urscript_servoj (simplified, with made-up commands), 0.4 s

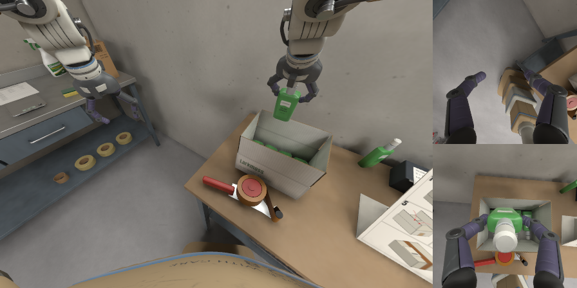R joints 141 0 -126 87 -72 21 -75, 505 -182 339, 48 -27 -84, -48 -87 1, 54, tips 0 -36 146, 0 35 146. L joints 137 34 -127 96 -76 26 -103, 441 334 280, 16 7 -98, 38 -92 0, 70, tips 0 44 146, 0 -43 146. Torso joints 556. Base. Head 4 48. Camera 97 8 564, 66 5 -75, 7 -100 0
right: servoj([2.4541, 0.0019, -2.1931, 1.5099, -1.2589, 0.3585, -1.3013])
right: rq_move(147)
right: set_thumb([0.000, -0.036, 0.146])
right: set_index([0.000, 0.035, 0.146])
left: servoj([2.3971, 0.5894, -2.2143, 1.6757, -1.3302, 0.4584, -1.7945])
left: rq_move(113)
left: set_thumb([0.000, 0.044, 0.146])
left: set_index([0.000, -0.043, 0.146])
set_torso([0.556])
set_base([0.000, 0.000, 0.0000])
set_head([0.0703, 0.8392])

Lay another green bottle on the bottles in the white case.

right: servoj([2.4490, -0.0244, -2.1816, 1.4968, -1.2602, 0.3669, -1.2823])
right: rq_move(177)
right: set_thumb([0.000, -0.012, 0.140])
right: set_index([0.000, 0.000, 0.135])
left: servoj([2.3987, 0.5889, -2.2138, 1.6751, -1.3312, 0.4600, -1.7950])
left: rq_move(114)
set_torso([0.555])
set_base([0.000, 0.000, 0.0005])
